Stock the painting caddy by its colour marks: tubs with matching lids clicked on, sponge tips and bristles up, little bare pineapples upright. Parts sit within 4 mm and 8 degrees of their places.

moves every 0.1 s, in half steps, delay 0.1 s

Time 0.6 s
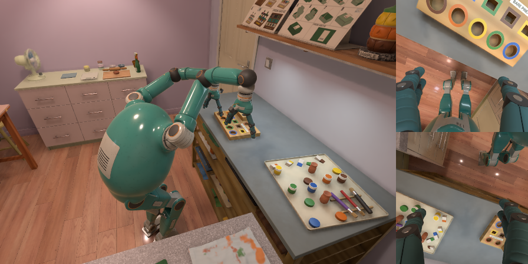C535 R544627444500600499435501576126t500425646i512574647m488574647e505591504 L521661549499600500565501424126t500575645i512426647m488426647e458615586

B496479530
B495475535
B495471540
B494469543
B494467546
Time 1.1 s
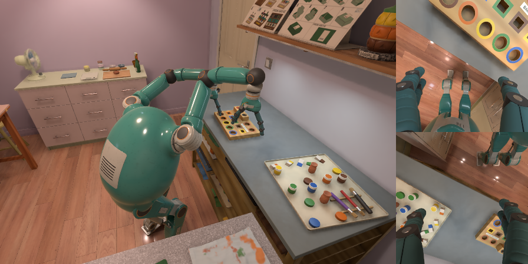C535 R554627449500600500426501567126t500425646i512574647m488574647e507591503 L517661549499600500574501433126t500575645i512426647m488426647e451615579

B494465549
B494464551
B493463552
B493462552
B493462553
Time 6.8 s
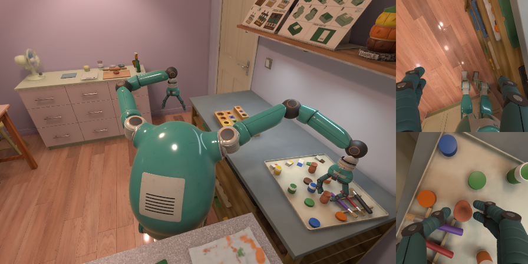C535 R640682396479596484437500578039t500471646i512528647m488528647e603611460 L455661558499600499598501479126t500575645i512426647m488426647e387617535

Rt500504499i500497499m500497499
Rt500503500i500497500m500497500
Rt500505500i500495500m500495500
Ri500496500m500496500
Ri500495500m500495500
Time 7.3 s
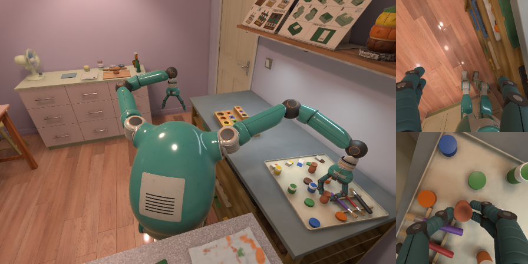C535 R639682396479596484437500578024t500479646i512521647m488521647e603611460 L455661558499600499598501479126t500575645i512426647m488426647e387617535

Rt500502498i500499499m500499499
Rt500506498i500497499m500496499
Rt500509497i500495498m500495498
R500498500t500508497i500494498m500494498
R500490500t500508498i500493498m500493498
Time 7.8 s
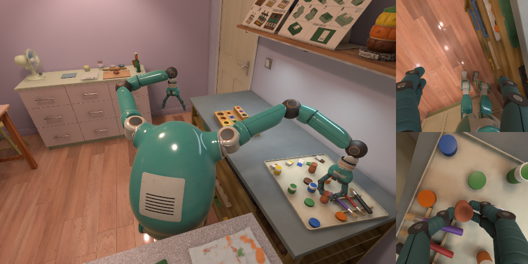C535 R640682396479596484437500578021t500482645i512520646m488520646e603611461 L455661558499600499598501479126t500575645i512426647m488426647e387617535

R500478500
R500466500t500507498
R500462500i500493498m500493498
R500476500
R500492500
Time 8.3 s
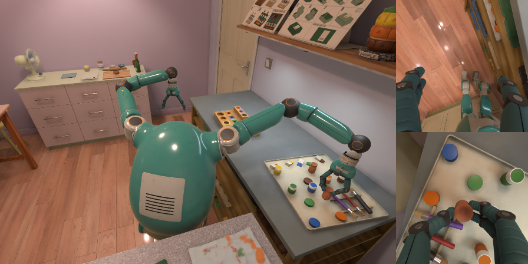C535 R639676396479596484437500578021t500482645i512519646m488519646e603609461 L455661558499600499598501479126t500575645i512426647m488426647e387617535

hold
hold
R497486510500498500500
R491470524500494500500
R480462549501490498500
R472462571503488500500e458470564
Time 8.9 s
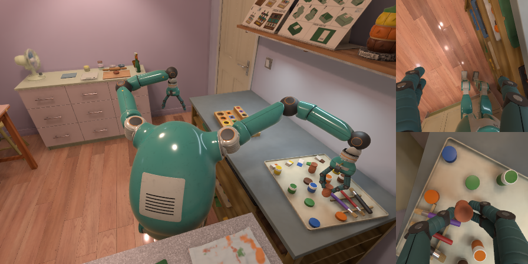C535 R639672398480596483436500577021t500482645i512519646m488519646e601608464 L455661558499600499598501479126t500575645i512426647m488426647e387617535

R467466587502486501500e448470571
R464472593502484501500
R463478594502482501500
R463480594502480501500
R463484594503480500500
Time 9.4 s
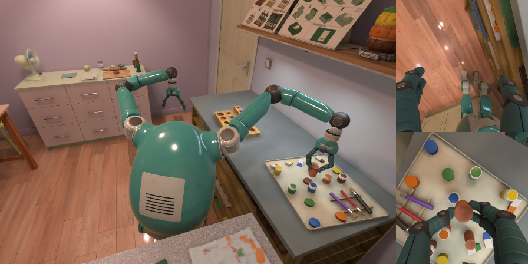C535 R630663421483597482425499566020t500482645i512519646m488519646e586601484 L455661558499600499598501479126t500575645i512426647m488426647e387617535

R463486597503480500500
R463488597502478501500
R463490594502476501500
R463492594503476503500e420494540
R463492597503478503500e421494533
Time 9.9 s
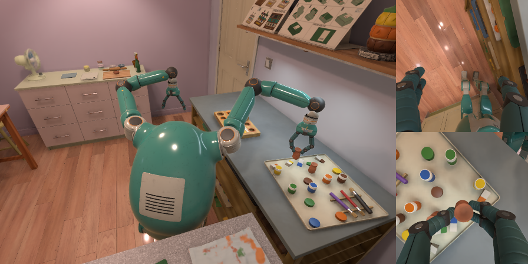C535 R620660448487597480413498549020t500482645i512519646m488519646e565600501 L455661558499600499598501479126t500575645i512426647m488426647e387617535

R463494597502478501500
R463494597502476501500
R462496596502476501500
R462498596502478501500
R465500596502478501500
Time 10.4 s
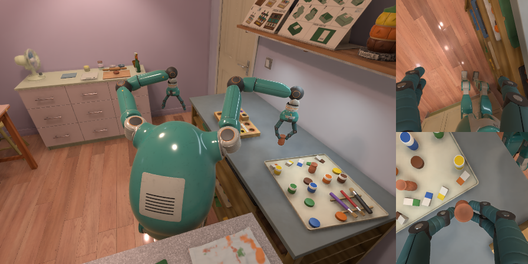C535 R611658472490597479405497531020t500482645i512519646m488519646e544601509 L455661558499600499598501479126t500575645i512426647m488426647e387617535

R465502596502478501500e443510510
R463504597500478500500e447512508
R463506597500478500500e454518508
R462508596500480503500e462520508
R463512594500480503500e469518506
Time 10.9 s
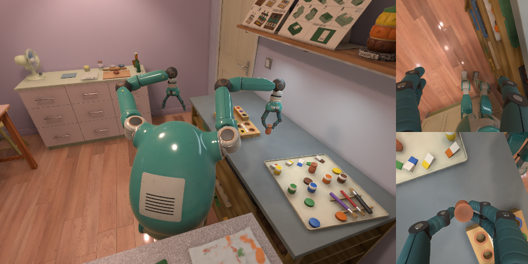C535 R600659501495597477400496508020t500482645i512519646m488519646e528606512 L455661558499600499598501479126t500575645i512426647m488426647e387617535

R466516594502480501500
R464522593502482501500
R467530587499484502500
R470538577499486502500
R479542553502490501500
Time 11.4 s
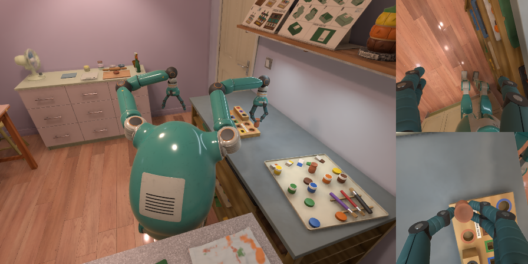C535 R590664527498597475401495490020t500482645i512519646m488519646e522613515 L455661558499600499598501479126t500575645i512426647m488426647e387618535

R490536528503494500500
R497520510
hold
R501500498
hold
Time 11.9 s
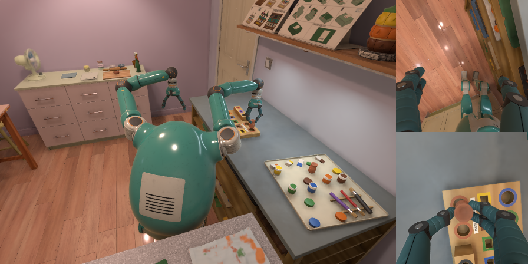C535 R587672535499597476401495485020t500482645i512519646m488519646e521618516 L455661558499600499598501479126t500575645i512426647m488426647e387618535

R503502500
R507512501
R509522502499500502500
R506522502
R504518501
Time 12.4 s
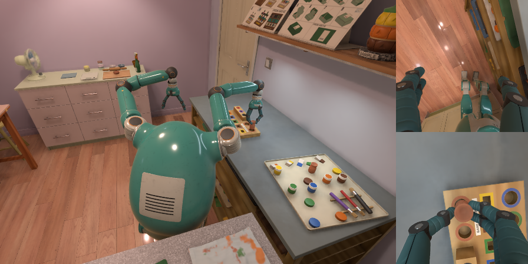C535 R589674535498597476401494485020t500482645i512519646m488519646e522619517 L455661558499600499598501479126t500575645i512426647m488426647e387618535

R500516500
R498516499e500498500
R500518500
R500516500
R500512500
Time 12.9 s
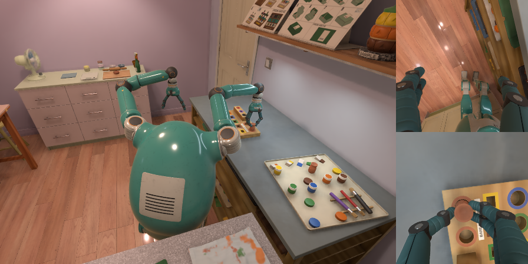C535 R589679535498597476401494485020t500482645i512519646m488519646e522620517 L455661558499600499598501479126t500575645i512426647m488426647e387617535

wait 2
Rt500505498i500495498m500495498
Rt500502500i500498500m500498500
Rt500499500i500501500m500501500
Rt500498500i500502500m500502500
Rt500497500i500504500m500504500
Rt500496500i500505500m500505500
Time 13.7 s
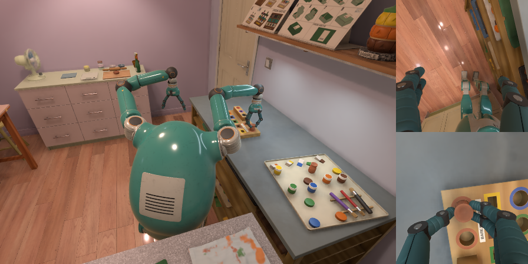C535 R589680535498597476401494485024t500480645i512521646m488521646e522621517 L455661558499600499598501479126t500575645i512426647m488426647e387617535

Rt500492500i500507500m500507500
Ri500505500m500505500
hold
Rt500498500i500501500
R500496500
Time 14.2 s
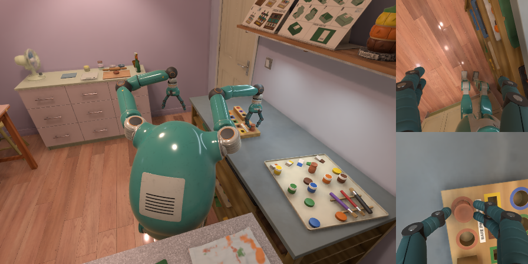C535 R589681535498597475401494485039t500472645i512528647m488528647e522621517 L455661558499600499598501479126t500575645i512426647m488426647e387617535

R500482500
R501464496
R514448477503502500500
R530442455504504498500
R542452434504506498500
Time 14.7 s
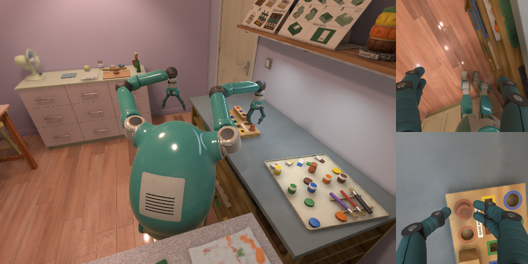C535 R591672532498597477401495486039t500472645i512528647m488528647e523617516 L455661559499600499598501479126t500575645i512426647m488426647e387617535

R550466422504508498500
R553476417505510497500
R554482413507510498500
R554486413507508498500e543468486
R553490414505510497500e548470486
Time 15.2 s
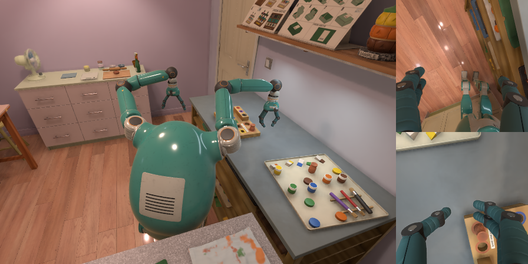C535 R605664509498598483400497493039t500472646i512528647m488528647e530609514 L455661558499600499598501479126t500575645i512426647m488426647e387617535

R553492414505510497500
R556494414507510498500
R556498414507510498500
R556498414505510497500 L500500500
R554500413505510497500
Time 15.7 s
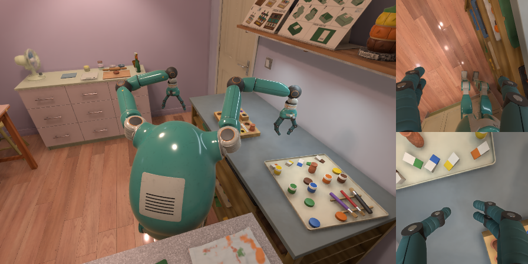C535 R620662485499599489400499503039t500472646i512528647m488528647e546601509 L455661558499600499598501479126t500575645i512426647m488426647e387617535

R553504414507510498500
R556506414507510498500e576482456
R556508414507510498500e575484451
R556512414506510499500e576494449
R553516417504510498500e573500446
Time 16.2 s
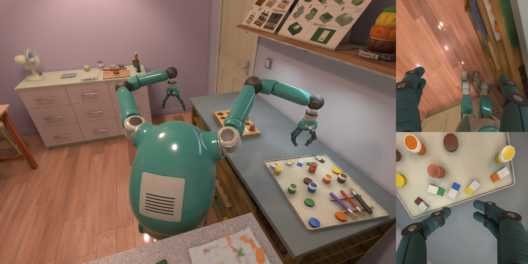C535 R635664461499600496401500513039t500472646i512528647m488528647e566597498 L455661558499600499598501479126t500575645i512426647m488426647e387617535

R552524419504508498500
R546530426504506498500
R532532449504504498500
R519530471501504498500
R506518489
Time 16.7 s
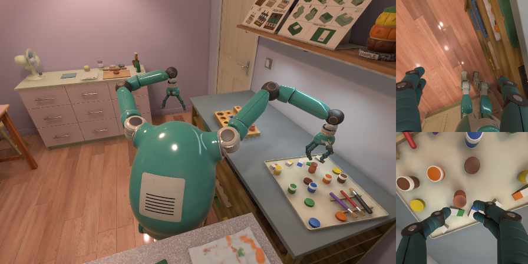C535 R647671443500600500402500519039t500471646i512528647m488528647e584599484 L455661558499600499598501479126t500575645i512426647m488426647e387618535

R501506498
hold
hold
R502516501
R504532501
R503536500502500501500
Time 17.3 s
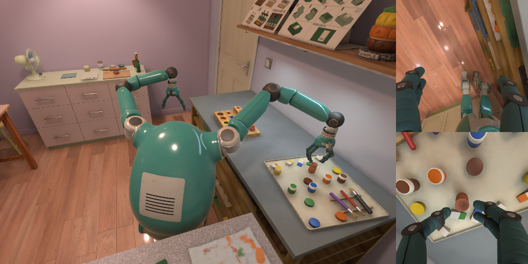C535 R647674442500600500402500519039t500471646i512528647m488528647e586600483 L455661558499600499598501479126t500575645i512426647m488426647e387618535

R501532498
R500526500501500498500
R500522500
R500512500
hold
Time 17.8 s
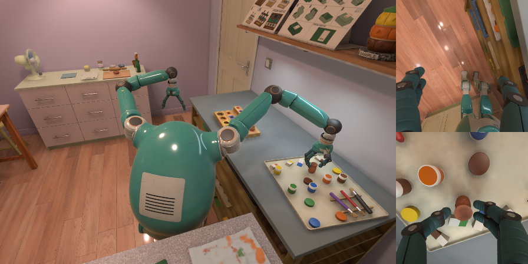C535 R648682442500600501402500519039t500471646i512528647m488528647e588603483 L455661558499600499598501479126t500575645i512426647m488426647e387618535

hold
Rt500508500i500492500m500492500
Rt500502500i500499500m500499500
Rt500505499i500496499m500496499
Rt500505500i500495500m500495500
Rt500505500i500496500m500495500
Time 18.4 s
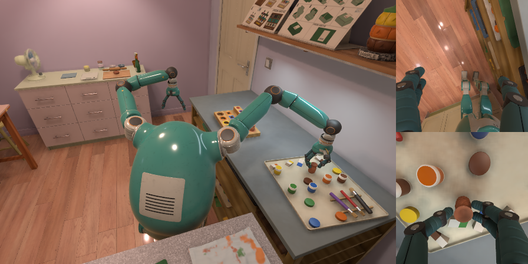C535 R648683442500600501402500519032t500475645i512524646m488525646e588603483 L455661558499600499598501479126t500575645i512426647m488426647e387618535

Rt500504500i500496500
Rt500501500i500499500
Rt500503499i500498499m500498499
Rt500506498i500496499m500496499
Rt500508497i500494498m500494498
R500494500
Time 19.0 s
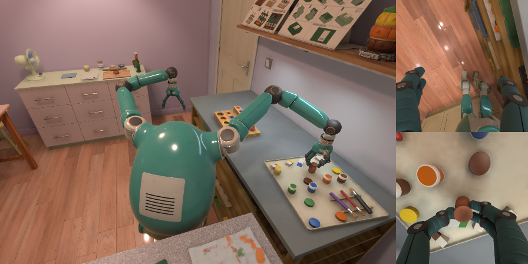C535 R648683442500600501402500519022t500481645i512520646m488520646e588603483 L455661558499600499598501479126t500575645i512426647m488426647e387618535

R500484500t500507498i500494499m500494499
R500472500
R500462500
R499468502t500508498i500494498m500494498
R499484502
